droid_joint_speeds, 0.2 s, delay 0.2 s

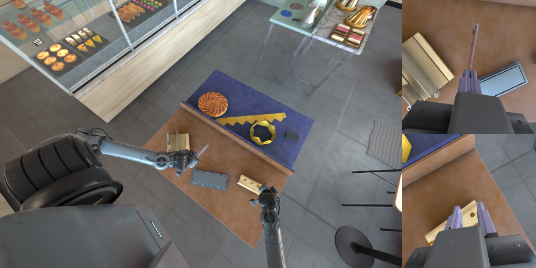R joints 16 23 -50 75 0 -50 59, 528 -176 128, 53 -5 -85, -10 -99 0, 32. L joints -13 46 -46 115 12 -59 57, 325 237 183, 46 5 -88, 10 -99 0, 2. Torso joints 711. Base. Camera 199 45 1021, 27 31 -91, 75 -66 0

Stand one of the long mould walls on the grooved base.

[0.00, 0.00, 0.00, 0.00, 0.00, 0.00, 0.00, 0.66, 0.26, -0.13, -0.14, -0.03, -0.74, 0.16, -0.38, 1.00, 0.000, 0.000, 0.000, 0.00]
